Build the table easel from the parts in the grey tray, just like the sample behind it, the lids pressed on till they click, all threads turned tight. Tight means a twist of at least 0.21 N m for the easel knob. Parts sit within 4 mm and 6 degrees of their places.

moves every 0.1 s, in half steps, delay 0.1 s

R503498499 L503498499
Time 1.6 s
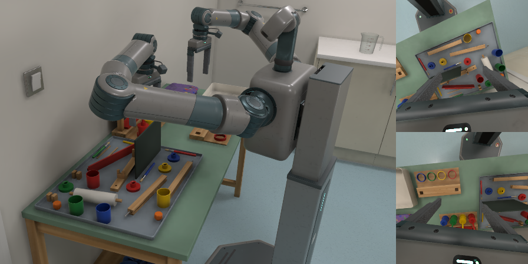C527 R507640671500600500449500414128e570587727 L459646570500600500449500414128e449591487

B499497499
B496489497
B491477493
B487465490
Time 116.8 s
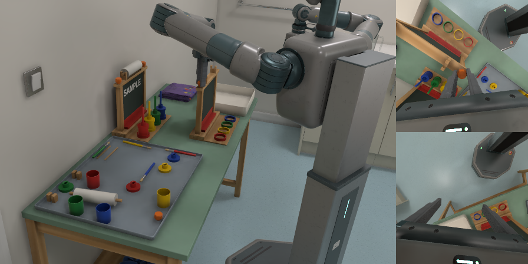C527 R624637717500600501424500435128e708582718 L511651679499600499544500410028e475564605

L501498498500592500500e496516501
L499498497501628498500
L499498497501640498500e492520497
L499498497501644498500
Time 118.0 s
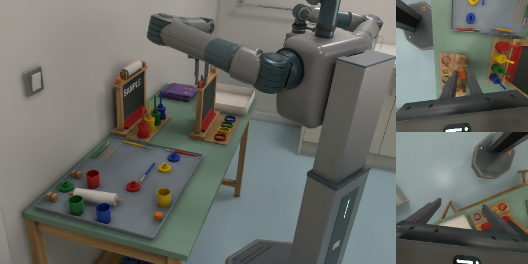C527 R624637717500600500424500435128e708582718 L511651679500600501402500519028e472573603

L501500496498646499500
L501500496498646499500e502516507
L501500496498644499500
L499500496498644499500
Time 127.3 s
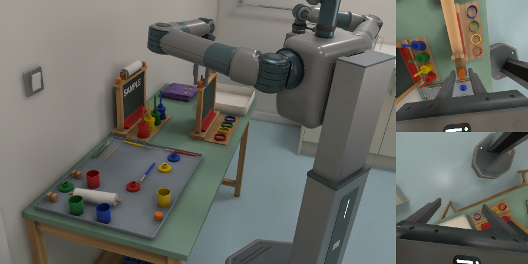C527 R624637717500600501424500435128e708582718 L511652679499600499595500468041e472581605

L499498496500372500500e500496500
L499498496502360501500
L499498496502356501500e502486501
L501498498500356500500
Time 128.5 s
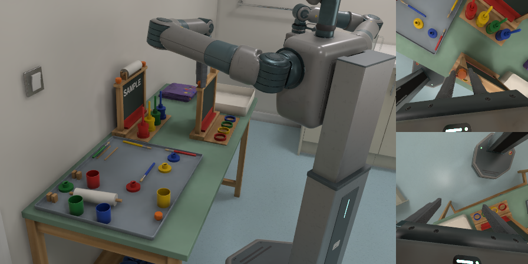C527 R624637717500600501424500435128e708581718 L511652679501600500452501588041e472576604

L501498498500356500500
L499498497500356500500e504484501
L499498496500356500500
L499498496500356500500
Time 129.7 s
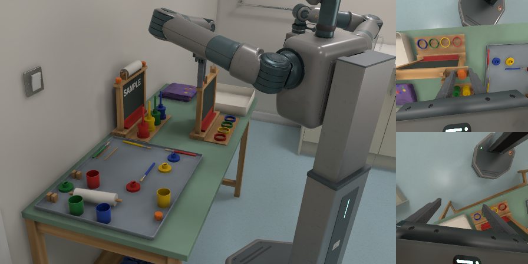C527 R624637717500600501424500435128e708582718 L511652679499600500490500401041e474568605

L499496496500402500500
L499498497502448501460
L499498496
hold
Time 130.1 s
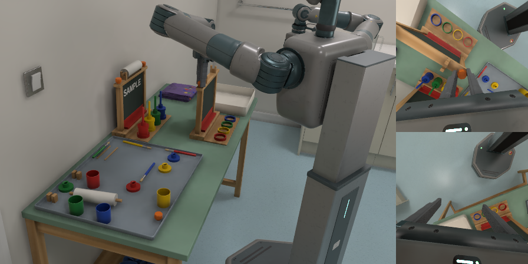C527 R624637717500600501424500435128e708581718 L511652679499600499542500409028e475565605

hold
L499498497500508500500
L499500497500548500500
L501500498500592500500e496518501
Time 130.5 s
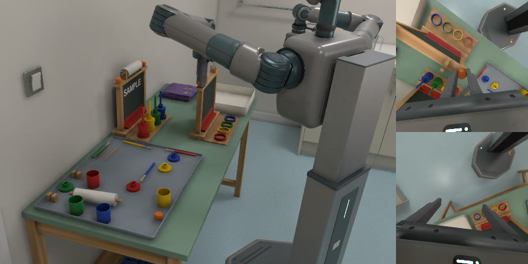C527 R624637717500600501424500435128e708581718 L511652679499600500540500408028e475565605

L501500498500628500500
L501500498500640500500e494518498
L499500497501644498500
L499500497501644498500
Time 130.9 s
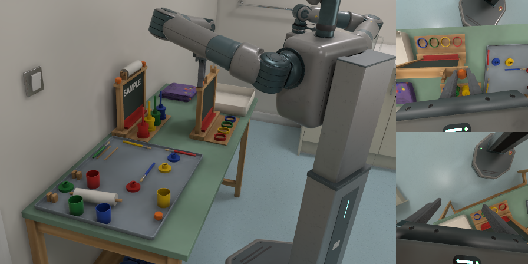C527 R624637717500600501424500435128e708581718 L511652679499600500471500404028e474568605

L501500498501644498500e492524497
L501500496500644500500
L503500497500644500500
L501500496500644500500e497518501
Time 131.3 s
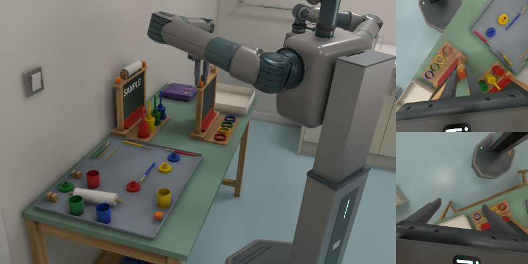C527 R624637717500600501424500435128e708581718 L511652679499600501409500458028e473571604

L501500496501644498500
L501500496501644498500
L501500496500646500500e499522504
L501500496500646500500
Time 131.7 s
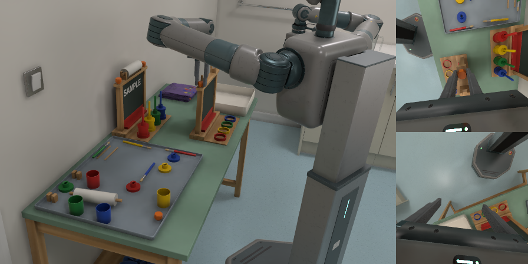C527 R624637717500600500424500435128e708581718 L511652679500600501408500540028e472574603

L501500496498644499500e501516504
L501500496498644499500
L501500496498644499500
L499500496498644499500e504512508
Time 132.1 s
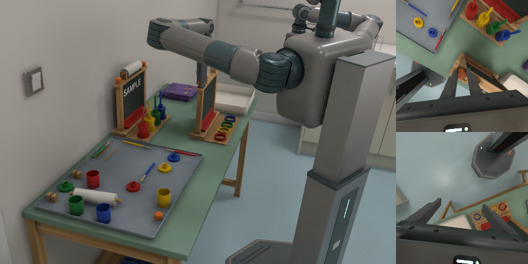C527 R624637717500600501424500435128e708581718 L511652679501600500470500595028e472577604

L499500496498644499500
L499500496500644500500
L499500496500644500500e501514504
L499500496500644500500
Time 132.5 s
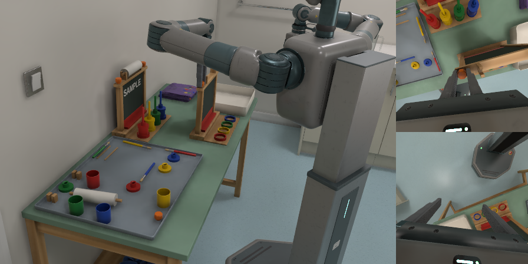C527 R624637717500600500424500435128e708582718 L511652679501600500551500586028e472579604

L499500497500644500500
L499500497500646500500e504512508
L499500497500646500500
L499500497500638500500
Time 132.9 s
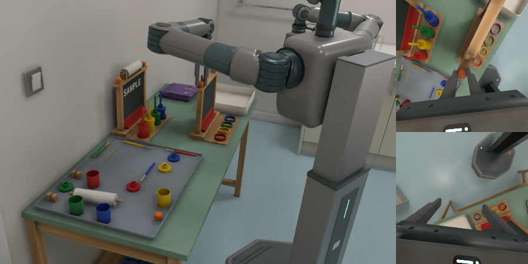C527 R624637717500600500424500435128e708581718 L511652679500600499598500519028e472581604

L499500497500598500500
Le503498503
hold
hold
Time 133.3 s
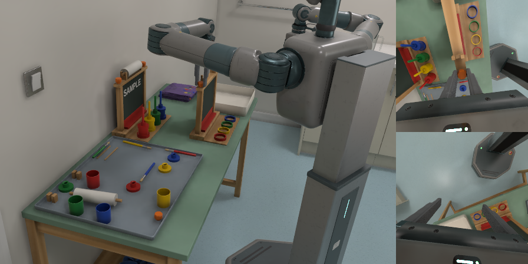C527 R624637717500600501424500435128e708581718 L511652679500600499594500466028e472582605

hold
L499500496500500500513
hold
hold
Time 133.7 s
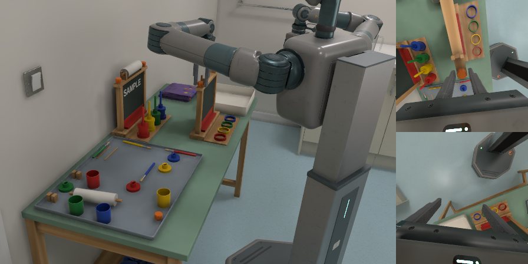C527 R624637717500600500424500435128e708582718 L511652679500600499594500465041e472581604

L501498498
L501498498500492500500
L501498498500452500500
L501498498500408500500
L501498496502372501500
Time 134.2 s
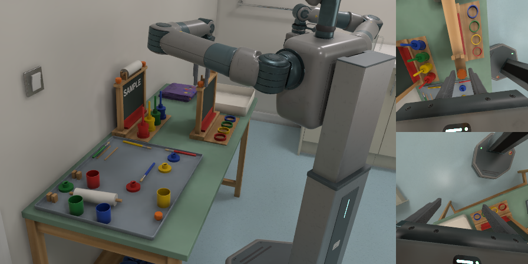C527 R624637717500600501424500435128e708582718 L511652679500600499596500472041e472581605

L499498496500360500500e500496500
L499498496500356500500
L499498497500356500500e502486501
L501498498500356500500
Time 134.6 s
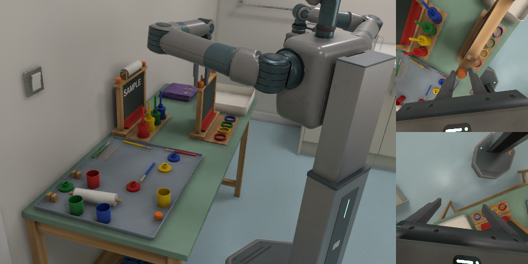C527 R624637717500600501424500435128e708582718 L511652679501600499588500547041e472580604

L501498498500356500500
L501498498500356500500e502488501
L499498496500356500500
L499496496500356500500
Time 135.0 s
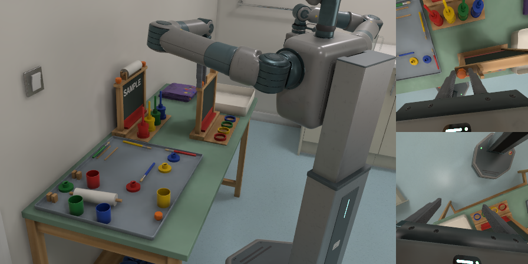C527 R624637717500600500424500435128e708582718 L511652679501600499524500597041e472579604

L499498496500356500500
L499498497500356500500e503490503
L499500497500356500500
L501498498500356500500e505484504
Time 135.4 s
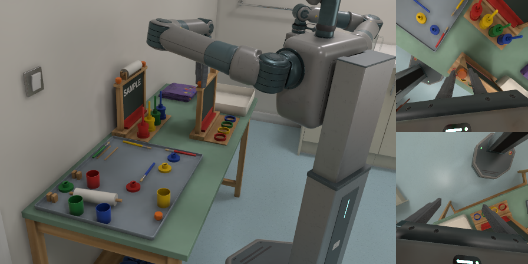C527 R624637717500600501424500435128e708582718 L511652679501600500443500582041e471577603

L501498498500356500500
L501498498500356500500e505486504
L499498496500356500500
L499498496500356500500e507482505
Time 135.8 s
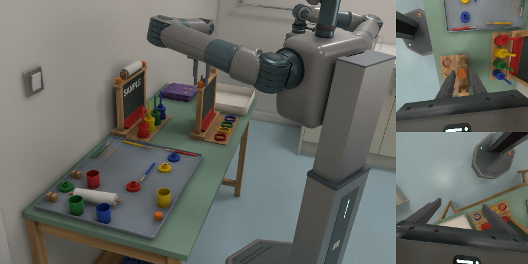C527 R624637717500600500424500435128e708582718 L511652679500600501401500512041e472574604

L499498496501356498500
L499498497501356498500
L501498498500356500500e508484507
L499498497500356500500
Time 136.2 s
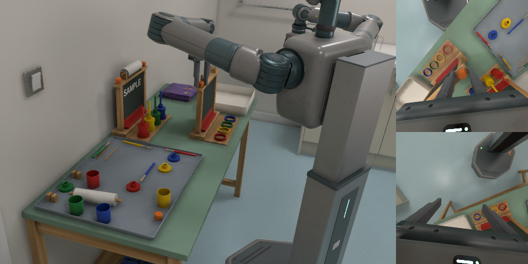C527 R624637717500600500424500435128e708582718 L511652679500600501425500434041e473571604

L501498498500356500500e510478508
L499498496500356500500
L499498496500364500500
L499498496500402500500
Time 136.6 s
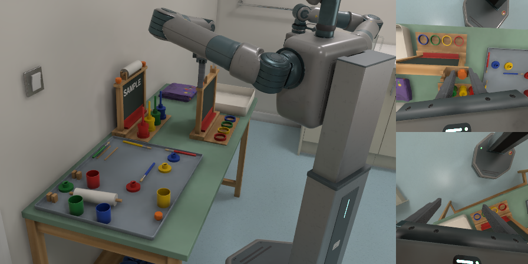C527 R624637717500600500424500435128e708581718 L511652679499600500500500400041e474568605

L499498496502448501460
hold
hold
hold
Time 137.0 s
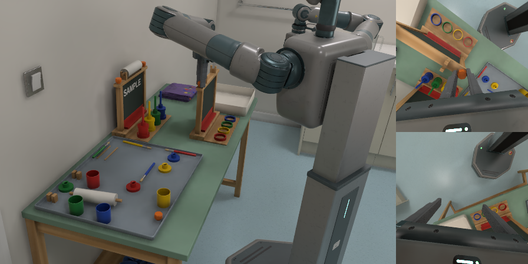C527 R624637717500600500424500435128e708581718 L511652679499600500542500409028e474566605

L501498498500508500500
L501498498500546500500e501504503
L501498498500590500500
L501498498500624500500
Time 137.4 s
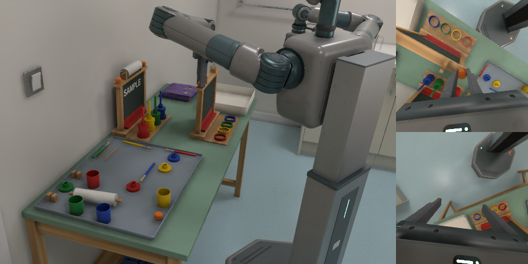C527 R624637717500600500424500435128e708582718 L511652679499600500530500405028e474567605

L499498497501636498500e492520497
L499498497501640498500
L499498497501640498500
L501498496500640500500e494522498
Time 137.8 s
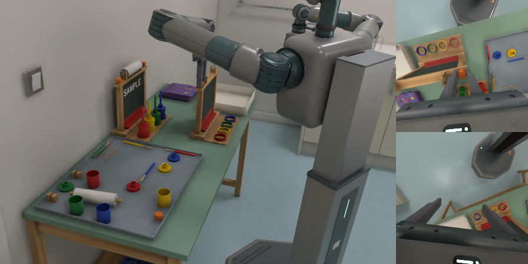C527 R624637717500600501424500435128e708581718 L511652679499600500453500412028e473569604

L503498497501640498500
L503498497500640500500e497516501
L501498496501640498500
L501498496501640498500
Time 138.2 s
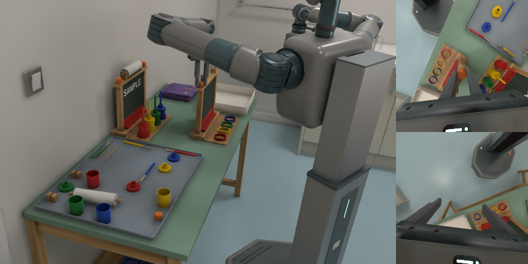C527 R624637717500600500424500435128e708582718 L511652679499600501404500474028e472572604

L501498496501640498500e497518501
L501498496500642500500
L501498496498642499500
L501496496498640499500e501516504
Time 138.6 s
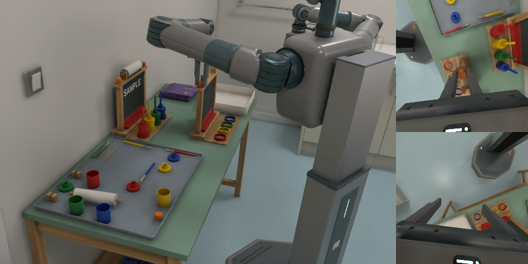C527 R624637717500600500424500435128e708581718 L511652679500600501415500553028e472575603

L499496496498640499500
L499496496498640499500
L499498496498642499500e504512508
L501498496498642499500
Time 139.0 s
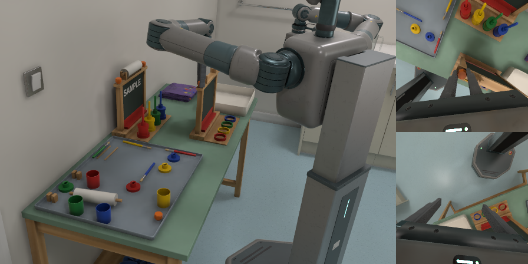C527 R624637717500600500424500435128e708581718 L511652679501600500481500598028e471578603

L501498496500642500500
L499498496500642500500e504510508
L499498496500636500500
L499498496500598500500
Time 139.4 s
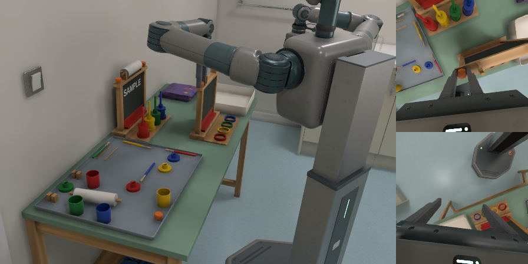C527 R624637717500600500424500435128e708582718 L511652679501600499558500582030e472579604

L499498496500554500500
L499498496500520500500
hold
hold
